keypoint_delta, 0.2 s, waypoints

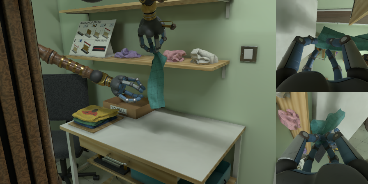R 76 129 1202, 11 87 48, -94 25 -23, 3, tips 0 -13 174, 9 -3 173, -1 10 173, -12 1 173. L -2 376 1274, 90 30 -31, 43 -67 60, 46, tips 0 33 179, 33 0 179, 0 -33 179, -33 0 179. Base. Camera 617, -1 28 96, 100 4 0

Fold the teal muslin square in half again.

R500500500496501499504499501t500513492i479503485m501480486r522499485 L501503494499500508507495511t500500500i500500500m500500500r500500500 B500500500
